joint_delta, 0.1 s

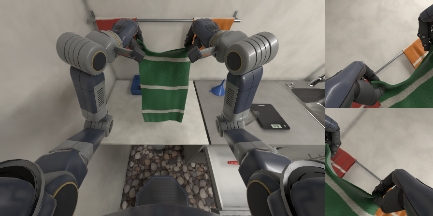R joints 13 61 -21 116 21 -87 15, 555 -100 764, 67 21 -71, 68 21 71, 0, tips 14 39 124, 23 51 126, 5 51 125, -12 47 122, -28 49 109. L joints 10 61 -21 115 18 -87 16, 556 84 763, 67 -21 -71, -68 21 -70, 0, tips 16 -42 122, 16 -56 126, 4 -53 124, -12 -49 122, -28 -51 109. Torso joints 711. Base. Head 0 52. Camera 114 0 942, 61 0 -79, 0 -100 0

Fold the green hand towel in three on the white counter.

R500501500501500499500500t505531485i496481491m500491495r500500500l500500500 L500501500501500499500500t503476488i503519493m500505498r500499500l500500500
